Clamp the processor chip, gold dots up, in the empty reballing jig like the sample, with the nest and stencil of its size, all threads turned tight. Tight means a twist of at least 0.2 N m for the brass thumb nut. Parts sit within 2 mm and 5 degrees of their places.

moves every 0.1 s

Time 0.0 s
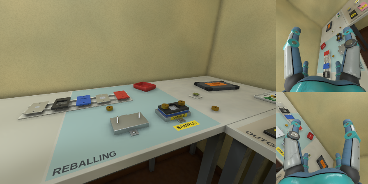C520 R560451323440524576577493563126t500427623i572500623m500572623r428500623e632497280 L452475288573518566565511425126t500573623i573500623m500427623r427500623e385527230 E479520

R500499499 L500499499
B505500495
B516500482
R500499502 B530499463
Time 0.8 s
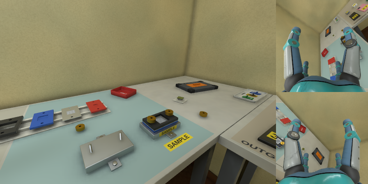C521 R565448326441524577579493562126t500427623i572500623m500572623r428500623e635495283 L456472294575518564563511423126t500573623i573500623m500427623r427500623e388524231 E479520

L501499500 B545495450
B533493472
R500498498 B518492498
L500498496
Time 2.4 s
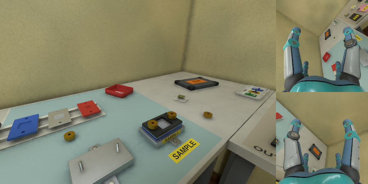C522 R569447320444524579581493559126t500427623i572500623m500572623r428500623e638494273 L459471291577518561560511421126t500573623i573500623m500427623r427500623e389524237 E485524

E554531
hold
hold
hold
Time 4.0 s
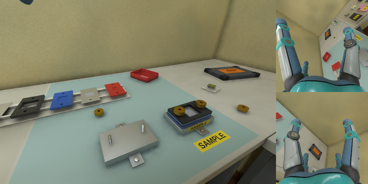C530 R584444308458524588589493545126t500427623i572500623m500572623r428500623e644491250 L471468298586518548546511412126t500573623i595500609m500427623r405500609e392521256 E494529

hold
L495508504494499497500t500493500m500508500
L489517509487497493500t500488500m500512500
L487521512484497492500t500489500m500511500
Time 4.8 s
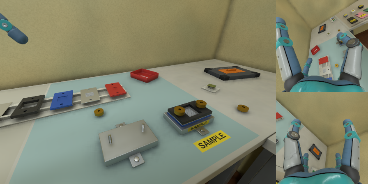C530 R584444308458524588589493545126t500427623i572500623m500572623r428500623e644491250 L462482306584529546553474420093t500555623i596500608m500449623r404500608e390526249 E494529

L491515510483496507500t500494500m500512498
L491515509483495507500t500492500m500512494e494488508
L490514509483494507500t500492500m500505497e496489508
L491514509483493507500t500492499m500505496
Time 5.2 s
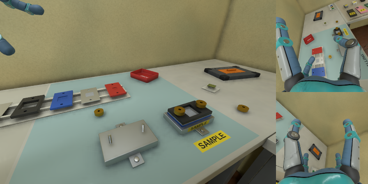C530 R584444308458524588589493545126t500427623i572500623m500572623r428500623e644491250 L458490310576549542563460433071t500546623i596500608m500461619r404500608e387520252 E494529

L491515509484493507500t500492497
L491515509484493507500m500502498
L491514509484492508500t500495495
L491514509485491508500t500497499m500502499
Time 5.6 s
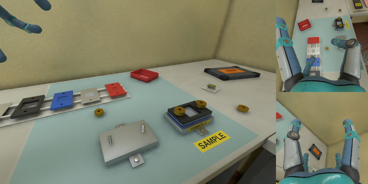C530 R584445308458524588589493545126t500427623i572500623m500572623r428500623e644491250 L454496313567564537572453449061t500539620i596500608m500464617r404500608e385514256 E494529

L491514509485491508500t500493499i497500503m500510497r503500503
L491515509485490508500t500498498i501500500m500500499r499500500
L491515509486490508500t500500498m500497501
L492515508487490508500t500502498i501500499r499500499
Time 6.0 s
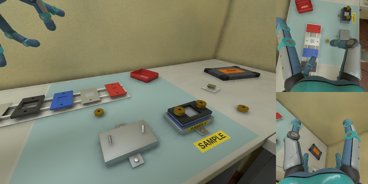C530 R584445308458524588589493545126t500427623i572500623m500572623r428500623e644491250 L449505318552580529585454475056t500535617i595500609m500466616r405500609e385509260 E494529

L492515508487489509500m500497501e500488509
L492516508488488509500e497483508
L492516508488488509500e496480508
L493516508489488510500e498480509
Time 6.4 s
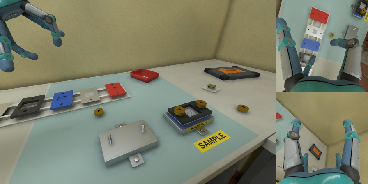C530 R584444308458524588589493545126t500427623i572500623m500572623r428500623e644491250 L445513321537591520593463499059t500536617i595500609m500464617r405500609e384502264 E494529

L493517508489488510500e500479510
L494517507490488510500e502482509
L494517506491487510500e506487510
L494517506491487511500e507488510
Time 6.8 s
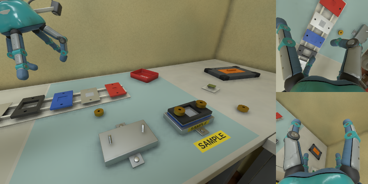C530 R584445308458524588589493545126t500427623i572500623m500572623r428500623e644491250 L442521324519598511595479522059t500536617i595500609m500464617r405500609e385494268 E494529

L495518506491487511500e509487511
L496518506492487511500e510485512
L496519505493487511500e512491511
L496521504496491508500e509500506
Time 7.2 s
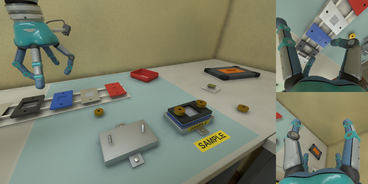C530 R584444308458524588589493545126t500427623i572500623m500572623r428500623e644491250 L439530327502600501591498541059t500536617i595500609m500464617r405500609e390489273 E494529

L497523503498496504500
L497520502
L499515500
L500509500
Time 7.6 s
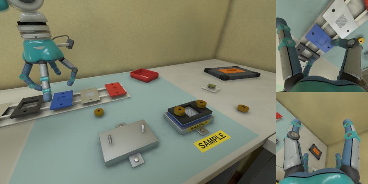C530 R584444308458524588589493545126t500427623i572500623m500572623r428500623e644491250 L438538327500600499590500543059t500536617i595500609m500464617r405500609e391492273 E494529

hold
L500500499
hold
hold
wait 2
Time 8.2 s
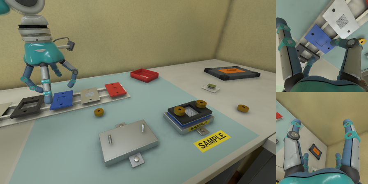C530 R584444308458524588589493545126t500427623i572500623m500572623r428500623e644491250 L438539327500600500590500543059t500536617i595500609m500464617r405500609e391492273 E494529

hold
hold
L500497499
hold
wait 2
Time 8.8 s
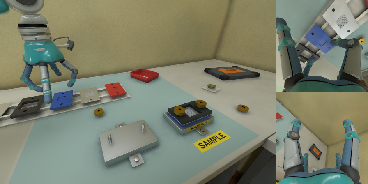C530 R584444308458524588589493545126t500427623i572500623m500572623r428500623e644491250 L438539327500600500590500543059t500536617i595500609m500464617r405500609e391492273 E494529

L500504501500499500500
L501511503
L501515504
L501514504
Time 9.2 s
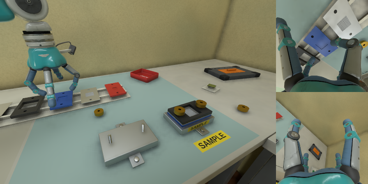C530 R584444308458524588589493545126t500427623i572500623m500572623r428500623e644491250 L439542328500600499590500543059t500536617i595500609m500464617r405500609e393494273 E494529

L501513502
L500511500501499501500
L500509500
L500506500500500500500
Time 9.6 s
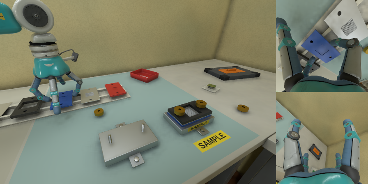C530 R584444308458524588589493545126t500427623i572500623m500572623r428500623e644491250 L439548329500600500590500544059t500536617i595500609m500464617r405500609e394496273 E494529

L500502499
hold
hold
hold
Lt500496497m500505495
